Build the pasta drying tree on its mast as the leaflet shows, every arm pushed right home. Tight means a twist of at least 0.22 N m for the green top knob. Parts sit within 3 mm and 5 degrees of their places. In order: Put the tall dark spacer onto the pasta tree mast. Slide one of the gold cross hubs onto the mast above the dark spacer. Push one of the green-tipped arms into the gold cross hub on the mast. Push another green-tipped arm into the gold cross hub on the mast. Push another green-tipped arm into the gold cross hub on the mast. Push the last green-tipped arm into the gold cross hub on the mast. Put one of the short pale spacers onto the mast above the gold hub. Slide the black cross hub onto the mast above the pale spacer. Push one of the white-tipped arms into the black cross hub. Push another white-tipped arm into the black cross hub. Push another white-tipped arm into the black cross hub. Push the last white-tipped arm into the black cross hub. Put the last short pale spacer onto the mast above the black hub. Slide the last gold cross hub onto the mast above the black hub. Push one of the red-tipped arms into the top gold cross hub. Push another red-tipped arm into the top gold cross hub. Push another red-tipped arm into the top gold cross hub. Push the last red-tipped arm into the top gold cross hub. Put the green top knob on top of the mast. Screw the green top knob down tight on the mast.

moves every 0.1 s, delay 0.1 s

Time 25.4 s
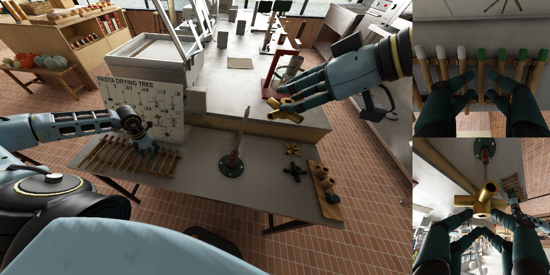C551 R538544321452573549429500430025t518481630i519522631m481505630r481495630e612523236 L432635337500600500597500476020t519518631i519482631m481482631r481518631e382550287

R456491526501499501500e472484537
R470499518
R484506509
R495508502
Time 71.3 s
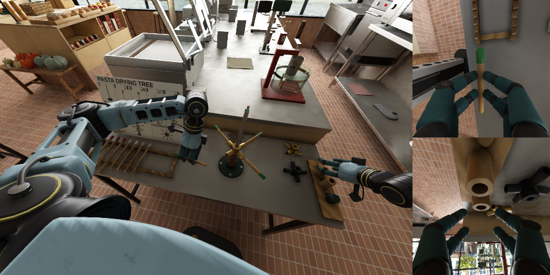C551 R622626316503572569400500505045t518469631i519531631m481530631r481470631e622553209 L483614317486595473523530592005t519509630i519488631m481488631r481510630e416567319

L512493492496478501500e505501502
L512494492496478501500
L512494493495477501500
L512494493495477500500
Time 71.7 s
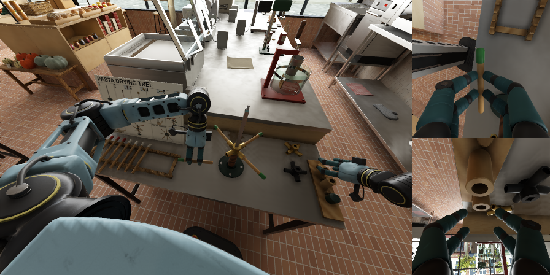C551 R622625316503572569400500505045t518469631i519531631m481530631r481470631e622552209 L488612315492593465497535594005t519509630i519488631m481488631r481510630e417567320

L512494493495478500500
L512494493496478500500
L513493492496478499500
L513494492496478499500
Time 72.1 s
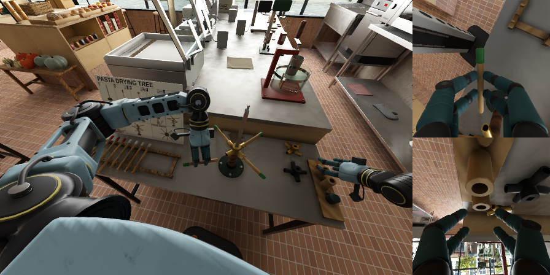C551 R622625316503572569400500505045t518469631i519531631m481530631r481470631e622552209 L493609312502591459472540587005t519509630i519488631m481488631r481510630e417568319

L514496494495479499500
L515499497496481498500t500480490i500532479r500472483
L515503501497486498500
L513506503499492499500
